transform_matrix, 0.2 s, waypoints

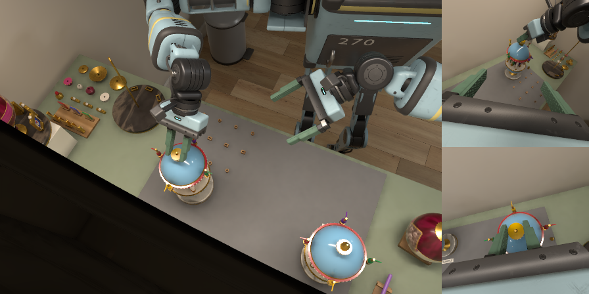R 485 -487 282, 60 -21 -78, -33 -94 0, 30. L 397 -232 345, 33 -80 -49, -93 -38 -1, 110. Base. Camera 791 -258 1051, -39 -14 -91, -14 99 -9
right matrix: 0.732 -0.328 0.597 0.485 -0.255 -0.945 -0.206 -0.487 0.632 -0.001 -0.775 0.282; gripper: 0.030
left matrix: 0.182 -0.925 0.332 0.397 -0.458 -0.379 -0.804 -0.232 0.870 -0.006 -0.493 0.345; gripper: 0.110
base: 0.000 0.000 0.000

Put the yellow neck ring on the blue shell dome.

right matrix: 0.736 -0.328 0.593 0.486 -0.258 -0.945 -0.203 -0.488 0.626 -0.004 -0.779 0.281; gripper: 0.041
left matrix: 0.183 -0.925 0.332 0.397 -0.458 -0.379 -0.804 -0.232 0.870 -0.005 -0.493 0.345
